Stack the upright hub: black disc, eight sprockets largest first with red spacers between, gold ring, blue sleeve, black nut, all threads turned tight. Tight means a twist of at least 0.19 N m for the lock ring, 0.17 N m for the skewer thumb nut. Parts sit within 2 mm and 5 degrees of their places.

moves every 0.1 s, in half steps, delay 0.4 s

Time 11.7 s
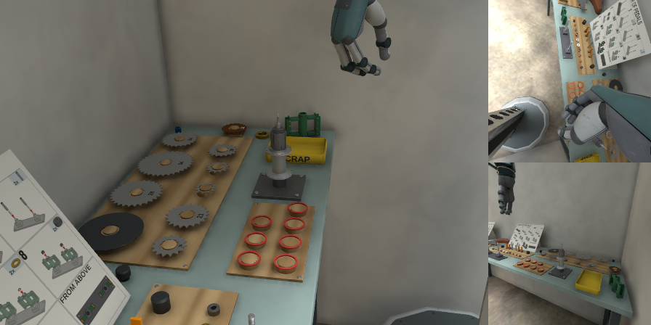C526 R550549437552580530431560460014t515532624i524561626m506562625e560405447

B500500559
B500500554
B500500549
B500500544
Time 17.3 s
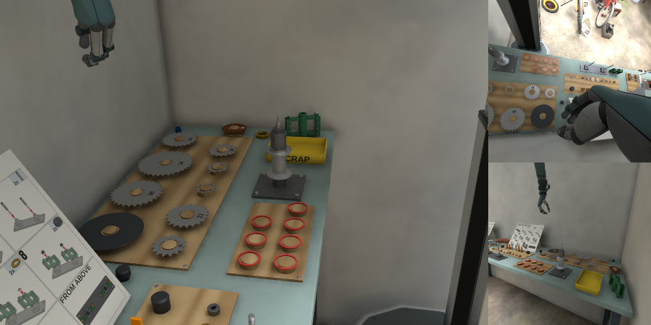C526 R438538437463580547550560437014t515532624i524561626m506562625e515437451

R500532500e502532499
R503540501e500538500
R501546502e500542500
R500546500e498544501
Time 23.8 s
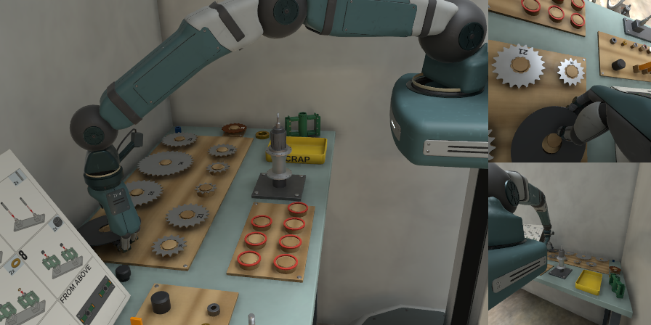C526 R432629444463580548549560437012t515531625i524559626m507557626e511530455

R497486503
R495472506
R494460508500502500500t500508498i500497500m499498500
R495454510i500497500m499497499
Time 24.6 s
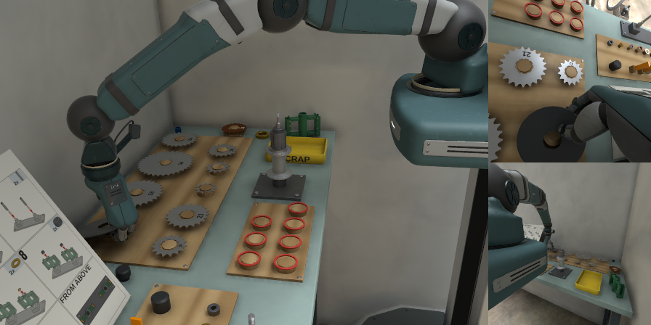C526 R431624446463580548549560437002t516536624i523555624m507553624e511527456

R490450514500504500500t500510496i499495498m499495498
R492462509t500511496
R495480506t500512496i499495498m499494497
R499492503t501513496i499495498
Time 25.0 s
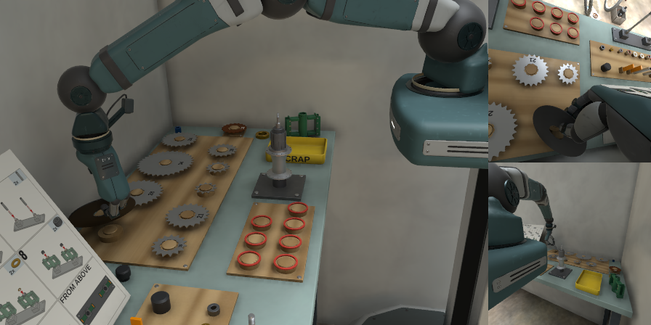C526 R429612448464580548547560436000t515538623i523553625m506550623e512522458

Rt501514495m500493497
Rt501515495i499494498
R503498501499502498500t501516494i499493498m500492496
R514482506501512496500t501517493i498492497m499491495
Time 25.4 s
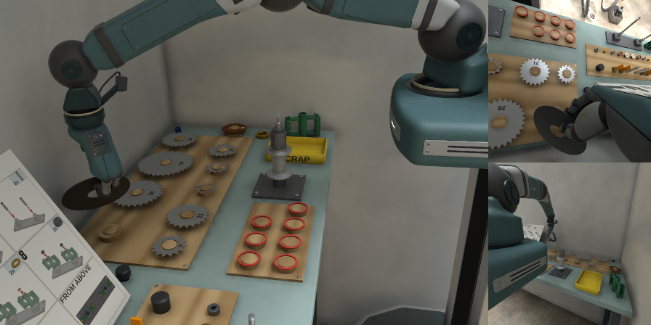C526 R427603450465580549546560435000t515538623i523552624m505550623e513520459

R528462516503524491500t501519493i498491497m498490495
R544440526504536486500t501520492m498489494
R554428531507544481500
R557422535508550479500t501522491i498490496
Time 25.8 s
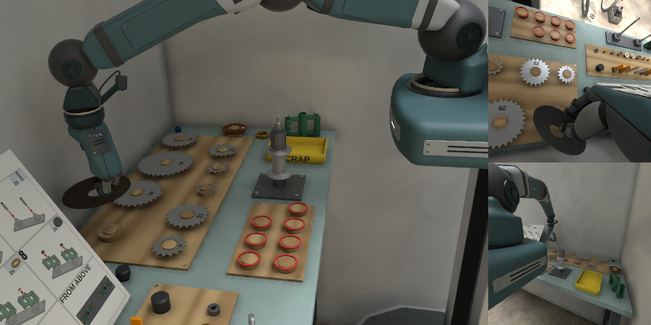C526 R428603451466580550546560434000t516539623i524552625m507550624e513519459

R559424536511552480500t501523490i497490495m500489493
R560428538512554479500t501524489
R560432538514554479500
R560442538514552479500
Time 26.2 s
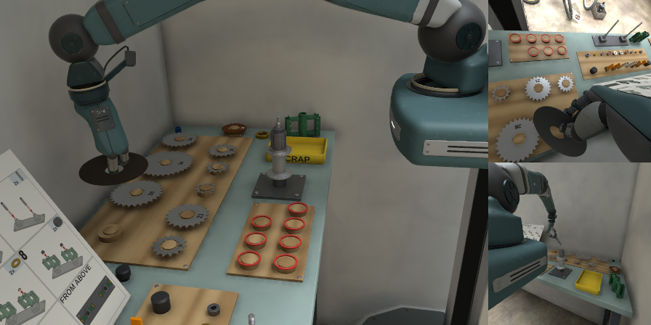C526 R438590457490580559533558426000t515538624i524551625m505549624e516510462

R558452539517552480500
R558464539517552480500
R557474537519550480500
R557484537519550480500
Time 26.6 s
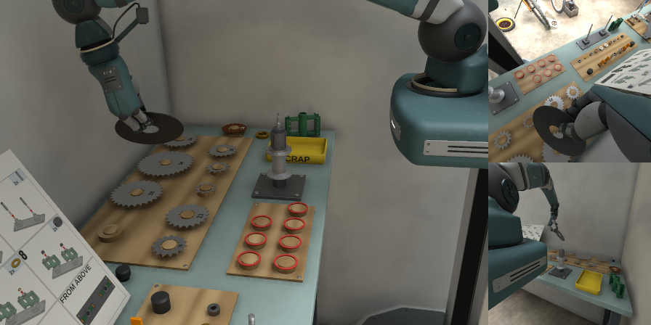C526 R452575465524574563512562422000t516539624i523551625m508549624e520503466

R557494537521550481500
R556506539521550481500
R556516539521548481500
R556524539521548481500
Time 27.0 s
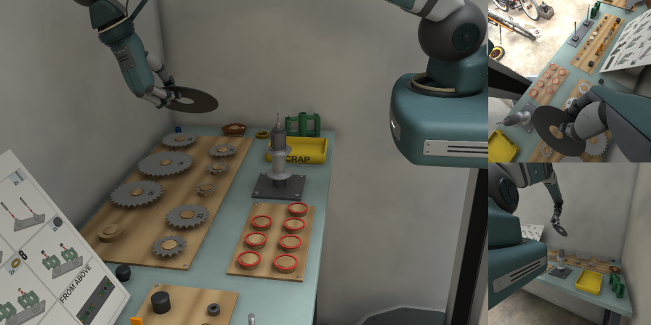C526 R464568472553562558495570429000t516539624i523551625m508549624e522499470

R556532539523546480500t500524489m497488493
R556540539523546478500
R556542537523546478500
R556542537525546480500
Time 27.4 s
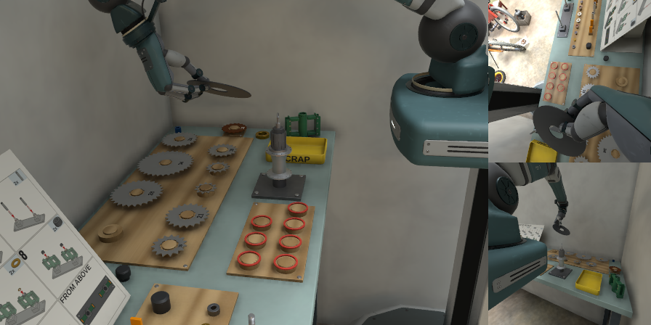C526 R479568480581543539481583447000t516539624i523551625m508549624e525495477

R556542537525546480500
R551550535523540480500
R542558529517534482500m499487492
R526562517512520490500
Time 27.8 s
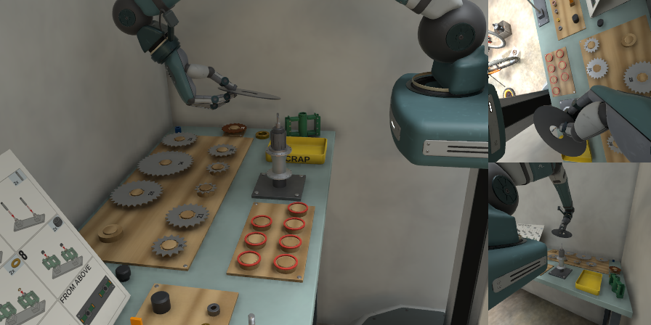C526 R490575487595527517480592466000t515539623i523551625m506549624e525495483

R510562505
R501554497
R499540496
R497522499
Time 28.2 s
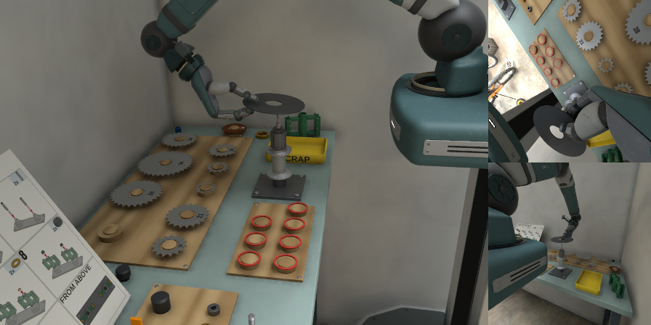C526 R501585493599511490488598487000t515539623i523551625m506549624e524498490

hold
R500500500
hold
hold
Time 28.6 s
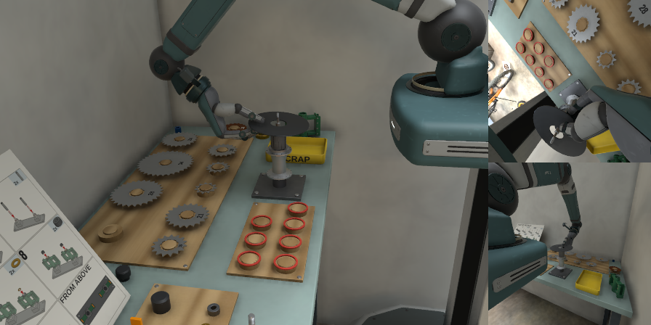C526 R502596494599510487489599489000t515539623i523551625m506549624e520504492

R502502499499498503500
R503506501499498504500
R504508501499498504500
R504508501499498504500
R502506499t499524489i499491496m498486491
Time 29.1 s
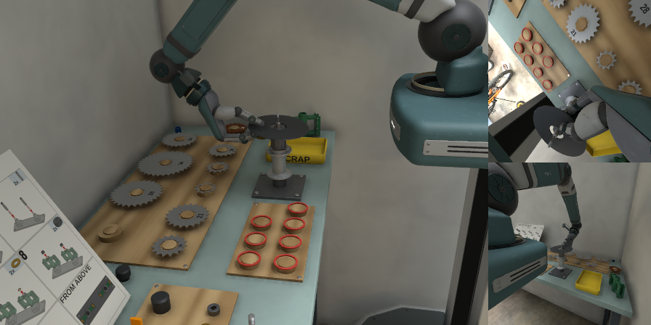C526 R502597494599511488488599489000t515539623i523551625m506549624e520504492

R500506500
R498504501
R498502501
R498502501i497492497
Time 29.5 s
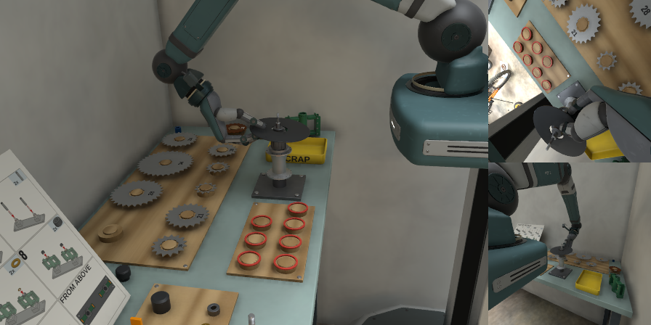C526 R503599494598514489485598488000t515539623i523551625m506549624e520504492

R498504501499500498500
R498504501499500496500
R499502503499500496500
R499502503499500496500
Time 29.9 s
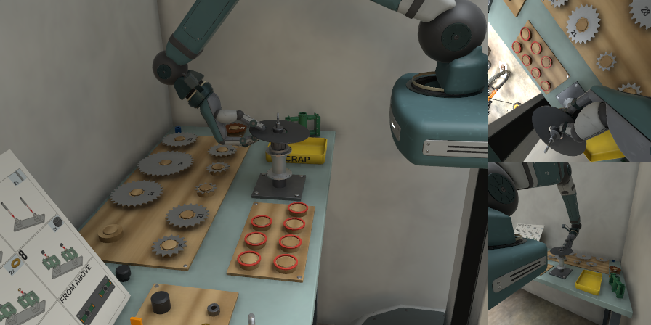C526 R503600494598514489485598488000t515539624i524551625m507549624e520504492

R500504500
R499504496499498498500
R501502496499498498500
R502502499499500498500
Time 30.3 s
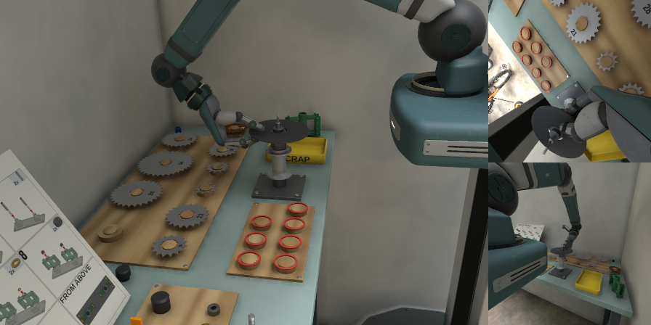C526 R502600494599512489487598488000t515539623i523552625m507549624e519506492

R503504501
R503506501499500498500
R503508501
hold
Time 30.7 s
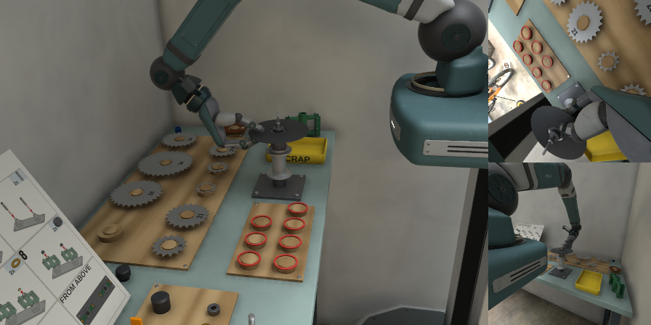C526 R502601494599510490489599487000t515539623i523552625m507549624e518507492

R503504501
hold
R502502499
Rt499523490i498490496m498485490
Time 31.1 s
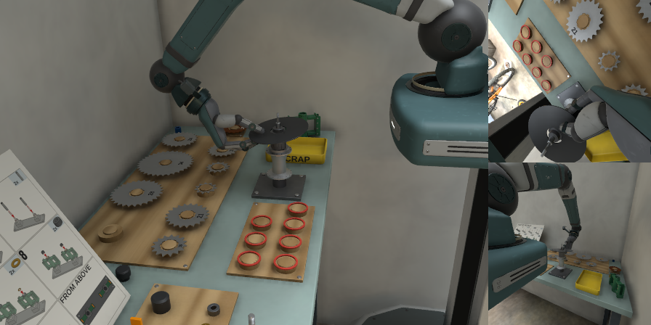C526 R502602494599509489490599487000t515539623i523552625m507549624e518509492

R502498499501500504500
R502496499500498508500
R502494499499496509500
R503494497499496509500
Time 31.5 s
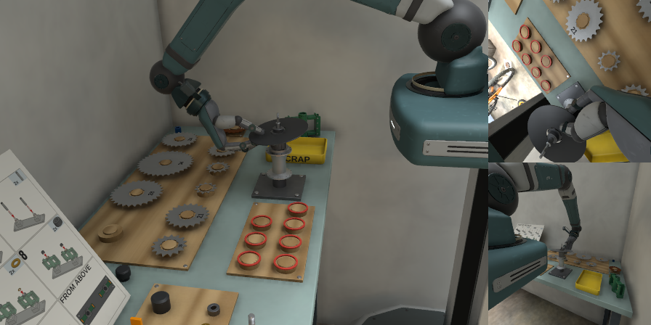C526 R502602494599509489490599487000t515539623i523552625m507549624e517509492

R503494497500498508500
R504494499500498508500
R502494499499496509500
R502494499499496509500
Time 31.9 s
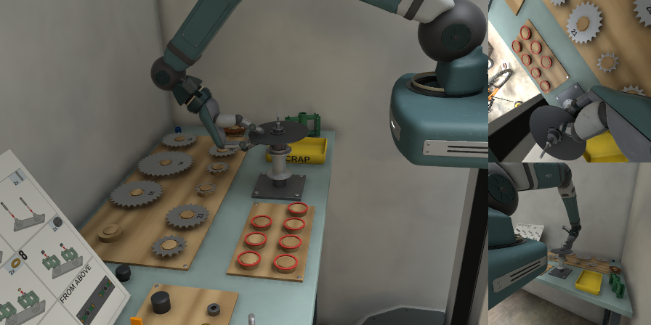C526 R502602494599513491486598486000t515539623i524551625m506549624e519507492

R504494499500498508500
R504494499500498508500
R504494499499496509500
R503492497499496509500
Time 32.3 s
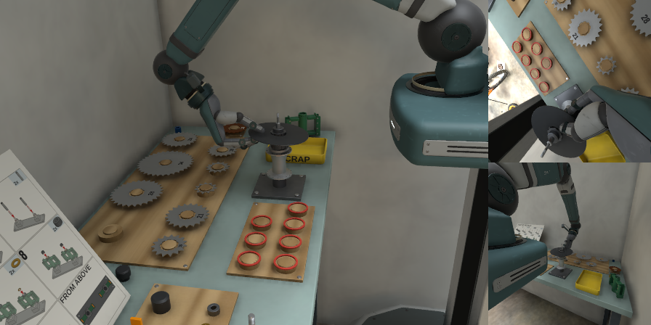C526 R502601493598519493480597486000t515539624i524551625m506549624e521503491

R503492497500496508500
R503492497500496508500
R503492497500496508500
R503490497500496508500t499521490
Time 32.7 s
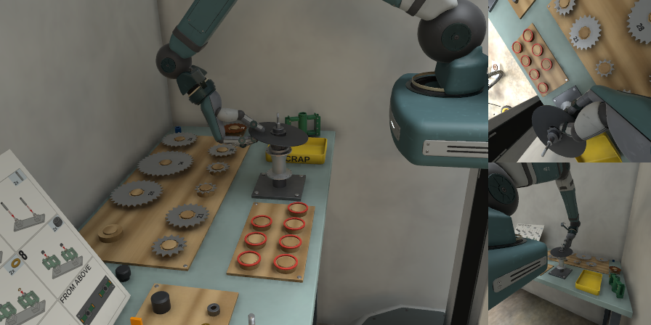C526 R502600493597525495474595485000t515539623i524552625m506549624e523499490

R503488497500496508500
R503488497500496506500
R501488497500496506500t499519492i497488495m498483489
R501488496500496508500
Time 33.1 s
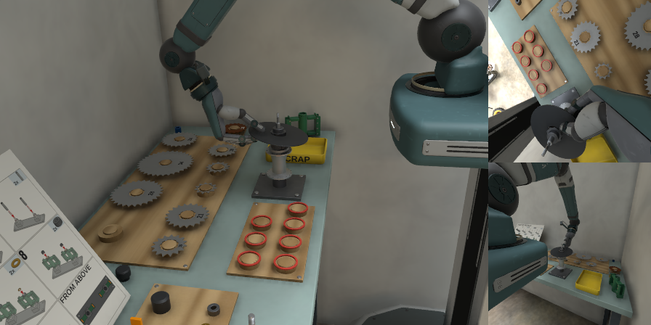C526 R502600493595531497469594484000t515540623i524553626m506550624e525496490

R503488495t504523489i496485493m499487493
hold
hold
R502492499501502496500
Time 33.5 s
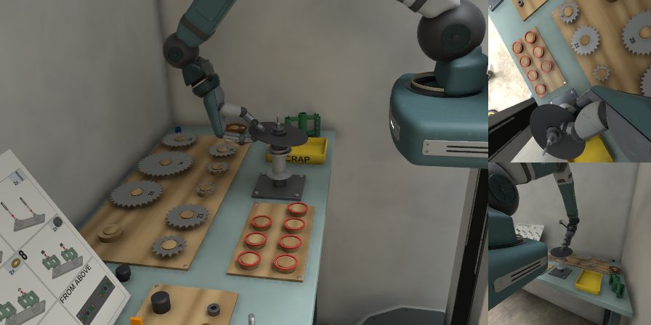C526 R502599493593536499464592483000t515541623i525554626m506551625e527493489

R503492501501506491500
R503492503501508491500
R504494505501508491500
R506494505
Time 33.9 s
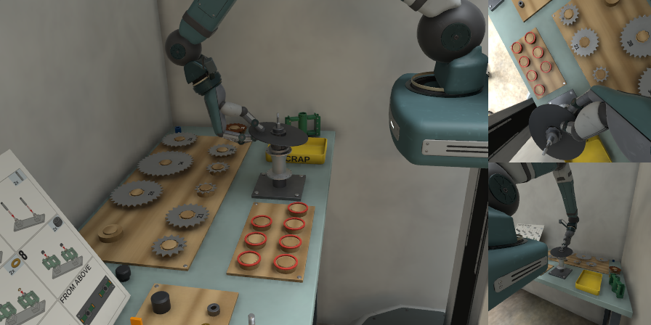C526 R502599493592539500462591483000t515542623i526554626m505552625e529492488

R505496503
R503498501
hold
R501498502499500498500
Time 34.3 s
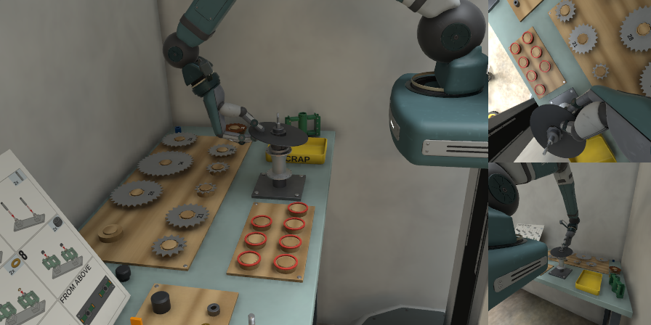C526 R502599493594533495466593487000t516543622i526555626m505552625e527494490

R501498502499500496500
R501500504499502496500
R501500504499502496500
R501500502499500496500
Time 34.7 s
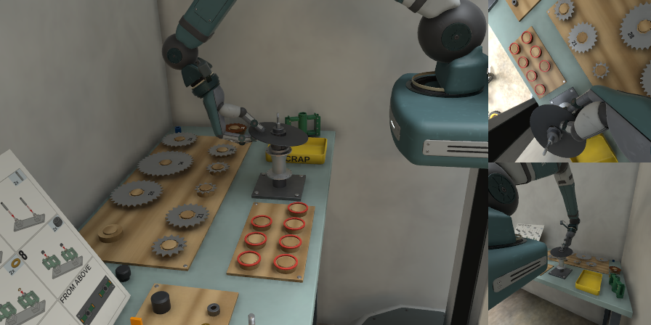C526 R502599494594533495466593486000t516542623i526554626m505552625e526495490

R500502500499500496500
R500502500499500496500
R500502500t501523489i494487494m500487493
R502502499499500498500
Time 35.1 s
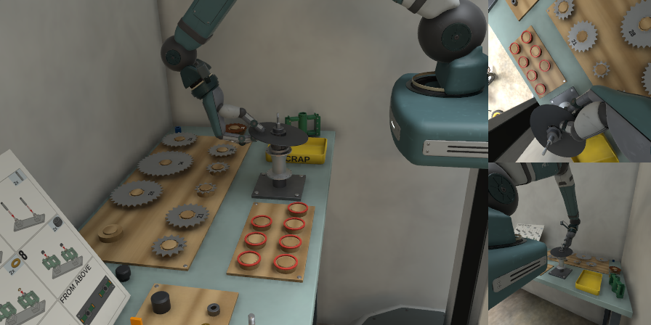C526 R502599494595531495469594486000t517542623i527554626m505551625e525496490

R503502501499500498500
R503504501
R503508501
hold
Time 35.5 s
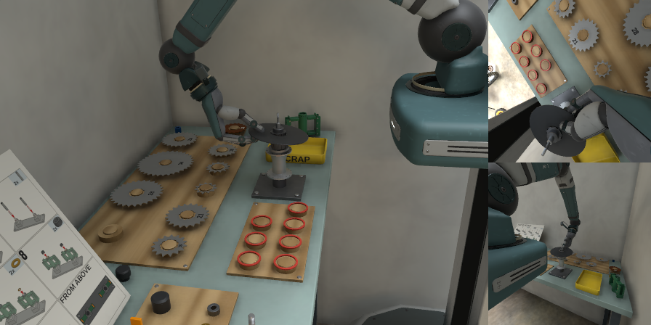C526 R502600494596529495471595486000t516541623i526553625m506551625e524497490

hold
hold
R502514499499498498500
R502528499497496497500
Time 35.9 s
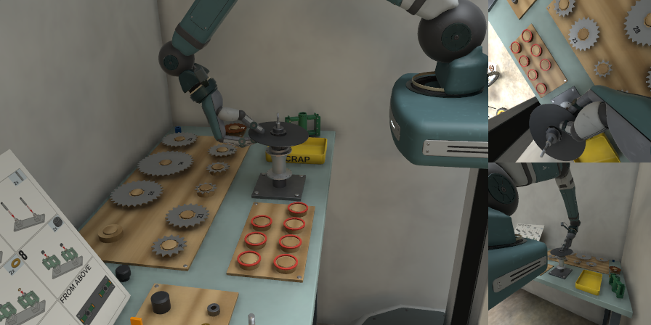C526 R502601494596528495472595486000t517541623i523554625m508551625e524498491

R502532499496496495500t500523489i498488495
R504528499497496497500
R504518499
hold
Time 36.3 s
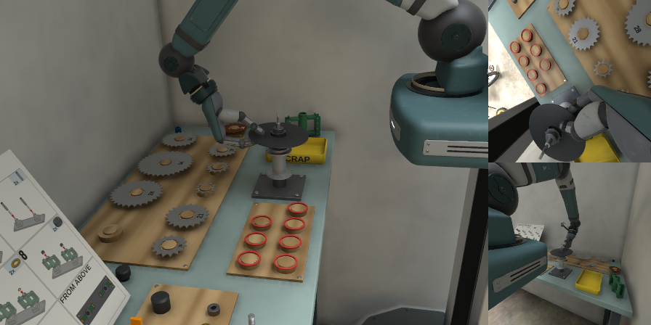C526 R502602494596528495472595485000t517541623i523554625m508550625e523499491

Ri497489496m496487492
hold
Rt499518492i498492497m497489494
Rt499506498i499497499m499497499
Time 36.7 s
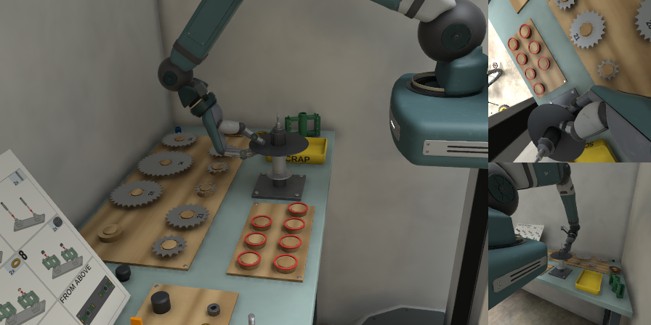C526 R502608494597525497475595482000t517541623i525553625m508551625e520504491

Rt500499500i500501500m500501500
Rt500497500i500503500m500503500
Rt499496500i500505500m500504499
R502500499i500504500
Ri500502500m500502500
Rt500502500
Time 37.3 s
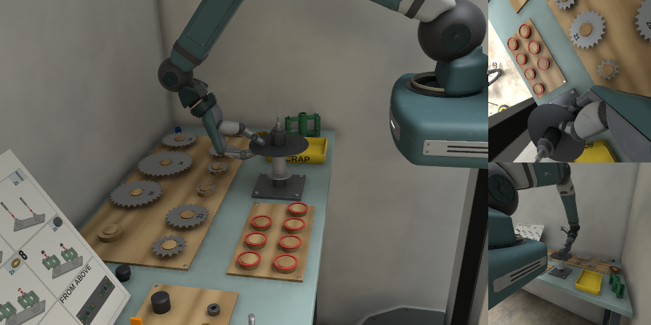C526 R502608494597525497475595482000t518540623i525555626m509551626e520504491

R498500501
R487500500t500502500
R479500498500498500500
R474500496
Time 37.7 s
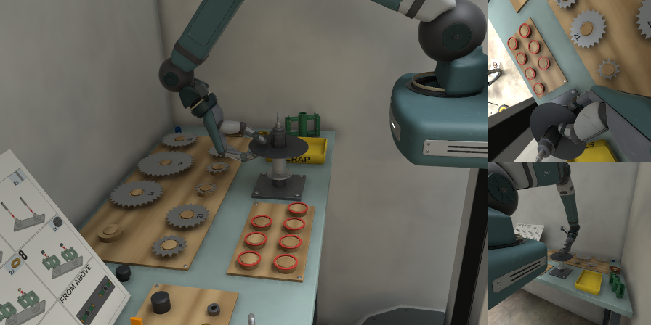C526 R503608493597525497475595482006t517537623i525559626m509555625e520504491

R472500496500498500500
R470500497500496500500
R465498496
R467486496500498500500
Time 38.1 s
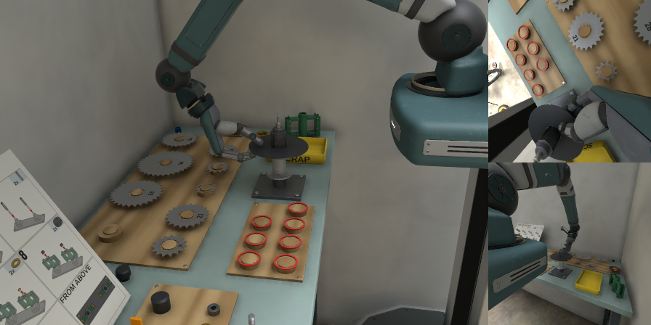C526 R500608493597525497475595482004t517539623i525559626m509556625e519506491

R472474498500498500500t499499500i499500499m500504500
R483480499t499497501m499504500
R494492500m498503500
Rt499497501
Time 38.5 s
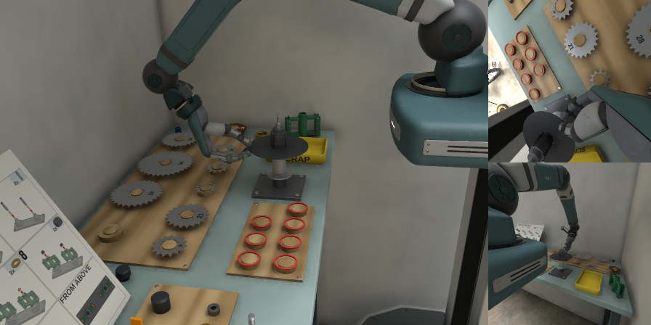C526 R493608493597525499475595482004t517539623i525559626m509556625e517510489

hold
R501500502500502500500t499496500i500503500m499502500
R495502510507510502500
R489506518514522504500
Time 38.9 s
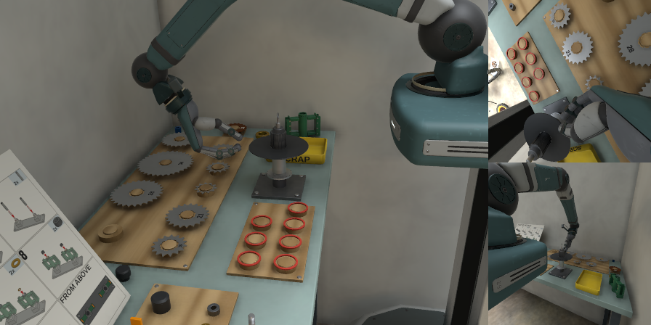C526 R490604492597525500475595481007t516537624i524559625m508559625e516511489

R482508529521534506500
R478510536525542507500
R476512539528546508500
R478512538528548508500
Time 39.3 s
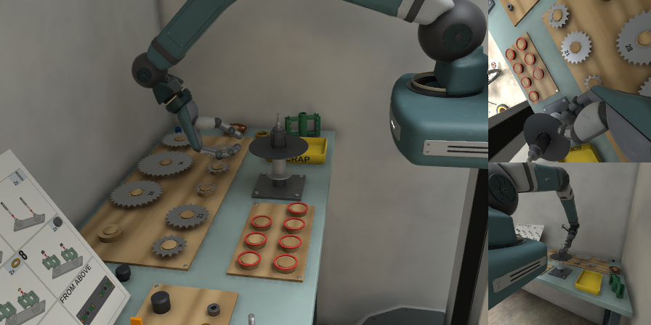C526 R489604493597526498474595484012t515533624i524561625m506561625e516511489

R478510538528548508500
R476510539526548509500
R476512539526548509500
R476512539526550509500
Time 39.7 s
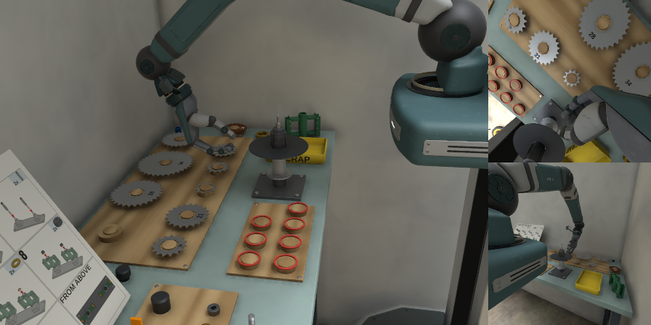C526 R485607499591532476469595509014t515532624i524562625m506561625e517511495

R478510536525550507500
R478510536523550507500
R478512536524550509500
R478512536522552510500
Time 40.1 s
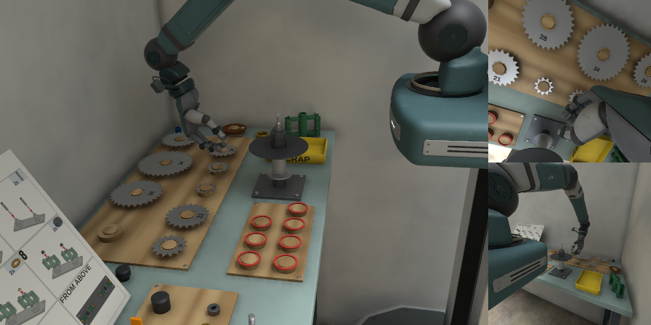C526 R479610508573546450474587541014t515532624i524562625m506561625e520510501

R480512536521552508500
R480512536519552509500
R478512536519552509500
R477512534518552511500
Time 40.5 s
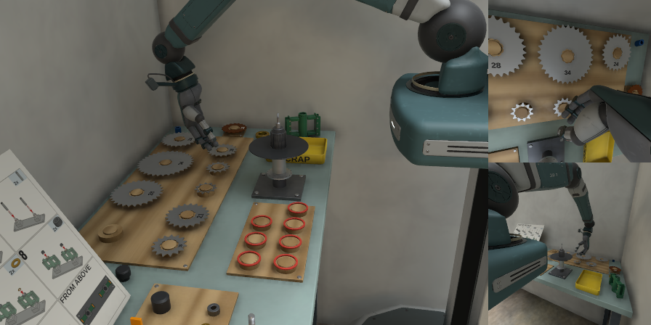C526 R473613515552558437487578561014t515532624i524562625m506561625e521509504

R477512534516552512500
R477512534516554512500
R477514534514554510500
R477516534512554511500
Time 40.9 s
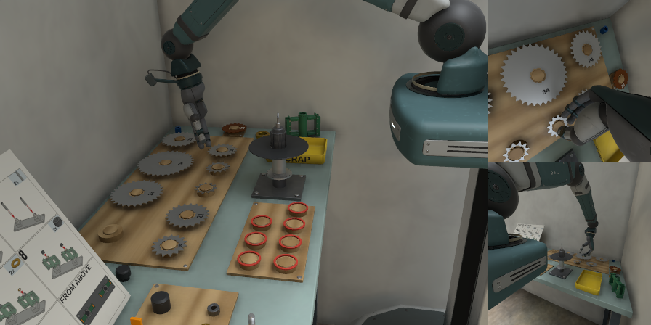C526 R468616523522570432508568573014t515532624i524562625m506561625e523507507

R477516534512554513500
R479516534510552514500
R483528526507540510500
R488540514504524507500
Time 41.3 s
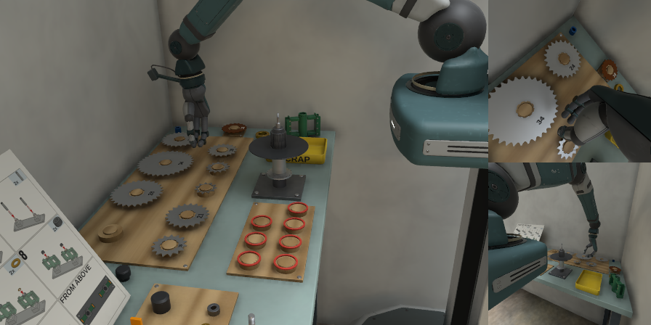C526 R462619530491578438532561572014t515532624i524562625m506561625e525507509

R487536498503512503500
R485524486501504502500
R483512480
R481506479
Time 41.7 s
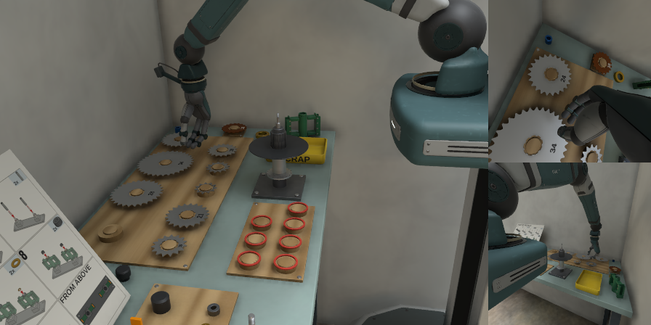C526 R456624538463580453552560561014t515532624i524562625m506561625e524510511

R481504479
R483504478m501502501
R490504486m501503501
hold
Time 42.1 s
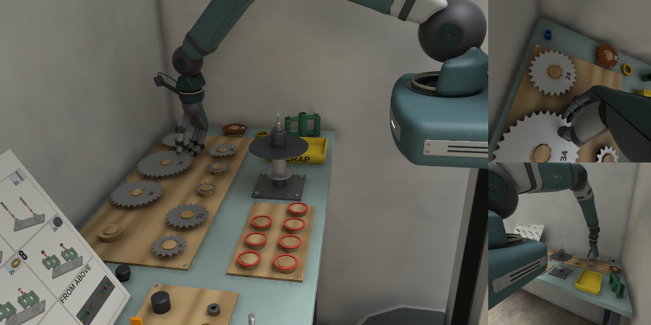C526 R453628536460580455554560559014t515532624i524562625m506560625e522512510

Ri499499501m500504502
hold
Rt500499500i500501500m500498501
R499504498m500496500
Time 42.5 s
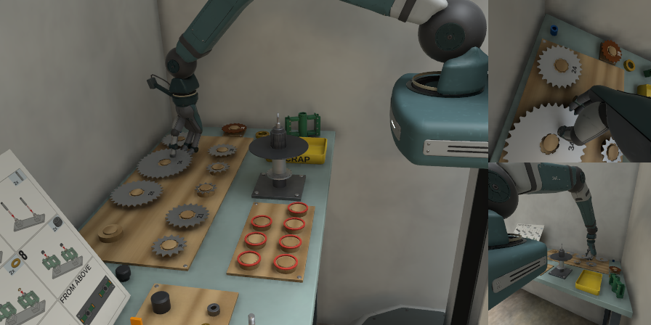C526 R450629533460580455554560559014t515532624i524562625m507560624e521514508

Rm500495500
Rm500495500
Rm500495500
Rm500495500
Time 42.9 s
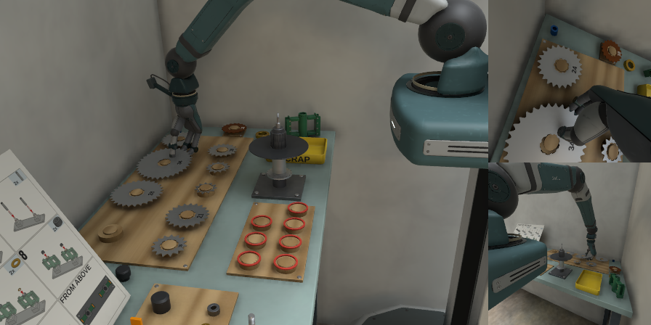C526 R450628533460580455554560559014t515531624i523562626m506560625e521514508

Rt501506499i500498500m500498499
hold
R499500498t501507499i499497500m500499499
R499486496
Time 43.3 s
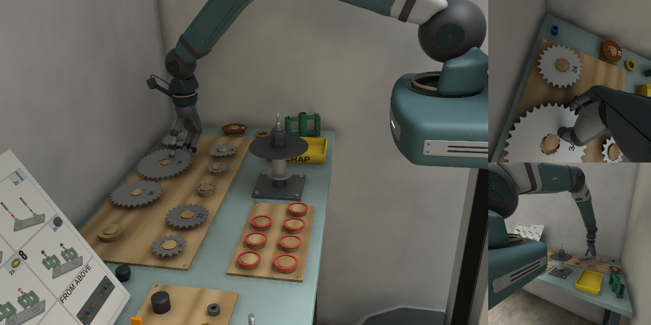C526 R450629533460580455554560559011t515531624i524562625m506553625e520514508

R496470493500498500500m500498499
R493456492t500507498i500497499m499496498
R491450490500498500500i500496499m499494498
R490444488500496500500t500505499m499494497
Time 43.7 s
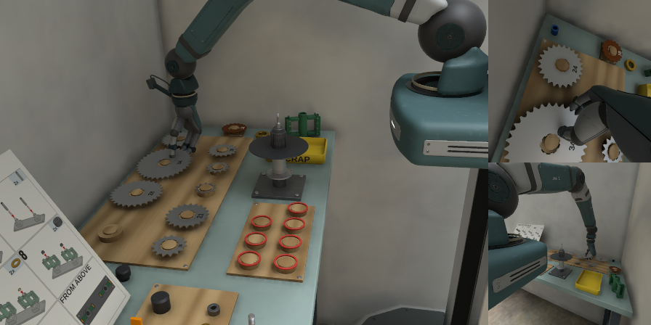C526 R450629532460580455554560559009t515533624i524560625m507552625e520514508

R488438487500496500500t500505499m500494497
R487434485500496500500t500506499i500498500m500494497
R485436486499496498500t500507498i499496499m499493497
R488444487t500509497i499495498
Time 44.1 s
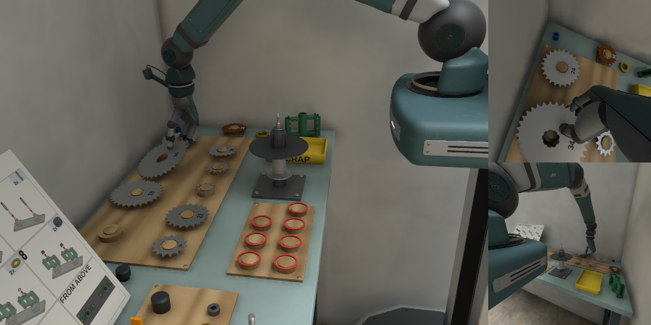C526 R448621531460580455553560560001t515538623i523557624m506551625e522509506

R491458490500498500500t500511496i499495498m499492496
R494476495t500512495
Rt500513495i500495499m500492496
R500498500t500514495i499495498
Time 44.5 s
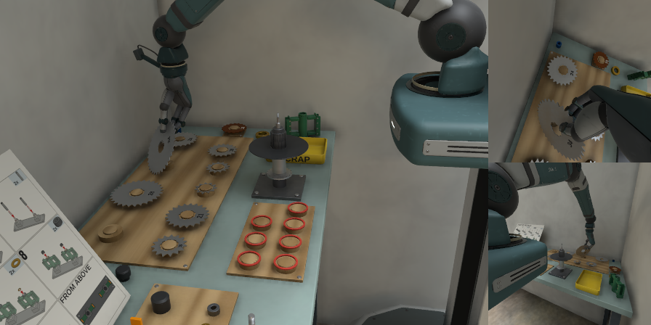C526 R445606527462580453551560561000t516538624i523555624m506550625e525502502

Rt500515495i499494498m498491495
R502496499500498500500t500516494i499494497m498489494
R509488495499488496500t500517493i499493497
R519476492495478491500
